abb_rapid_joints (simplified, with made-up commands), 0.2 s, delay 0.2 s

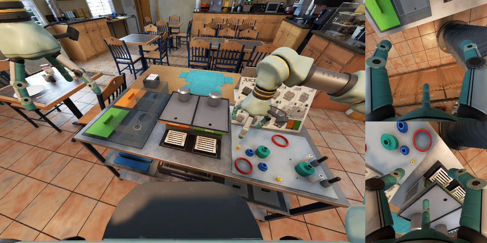R joints 100 52 -88 115 -121 119 115, 441 -256 243, 0 0 -100, 3 100 0, 98, tips 0 -56 147, 49 29 146, -50 28 147. L joints 139 54 -108 101 -110 136 -94, 407 322 433, -1 0 -100, 0 -100 0, 142, tips 0 82 147, 71 -41 147, -71 -41 147. Torso joints 360. Base. Camera 108 -1 615, 69 0 -72, 0 -100 0
T_ROB_R: MoveAbsJ [100.0,52.2,-88.3,114.7,-120.8,118.6,114.9], v10, fine, tool0;
T_ROB_R: g_MoveTo 97.6;
T_ROB_R: Set_thumb [0.0,-56.5,147.0];
T_ROB_R: Set_index [48.9,28.7,146.4];
T_ROB_R: Set_middle [-49.7,28.3,146.6];
T_ROB_L: MoveAbsJ [138.7,54.1,-107.7,100.6,-109.5,136.2,-94.3], v10, fine, tool0;
T_ROB_L: g_MoveTo 142.1;
T_ROB_L: Set_thumb [0.0,82.0,146.6];
T_ROB_L: Set_index [71.1,-41.0,146.5];
T_ROB_L: Set_middle [-71.1,-41.0,146.5];
Set_torso [359.7];
Set_base [0.0,0.0,0.0];

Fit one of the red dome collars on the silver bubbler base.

T_ROB_R: MoveAbsJ [100.1,53.3,-88.0,115.9,-120.7,118.7,115.1], v400, fine, tool0;
T_ROB_R: g_MoveTo 98.0;
T_ROB_R: Set_thumb [0.0,-56.0,146.9];
T_ROB_R: Set_index [49.0,28.9,146.3];
T_ROB_R: Set_middle [-49.6,28.9,146.3];
T_ROB_L: MoveAbsJ [139.2,54.1,-107.1,101.6,-109.2,136.6,-93.3], v300, fine, tool0;
Set_base [60.3,71.6,5.8];
